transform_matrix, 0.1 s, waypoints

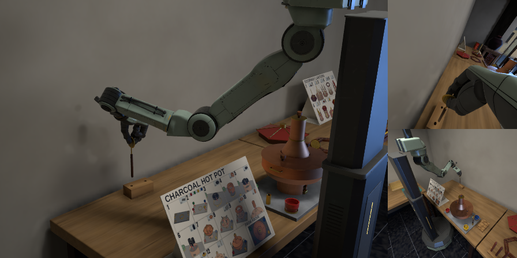R 724 84 252, 26 -11 -96, -15 -99 7, 0, tips 20 47 148, 30 65 150, 8 65 149, -13 52 67. Base. Camera -447 1198 872, 58 -75 -34, -79 -62 2
matrix: 0.954 -0.153 0.258 0.724 -0.129 -0.986 -0.106 0.084 0.271 0.067 -0.960 0.252; gripper: 0.000; thumb: 0.020 0.047 0.148; index: 0.030 0.065 0.150; middle: 0.008 0.065 0.149; ring: -0.013 0.052 0.067
base: 0.000 0.000 0.000

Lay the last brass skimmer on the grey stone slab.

matrix: 0.953 -0.153 0.261 0.722 -0.129 -0.986 -0.105 0.084 0.273 0.067 -0.960 0.253; thumb: 0.022 0.063 0.141; index: 0.029 0.057 0.147; middle: 0.007 0.058 0.145
base: -0.011 0.000 -0.006
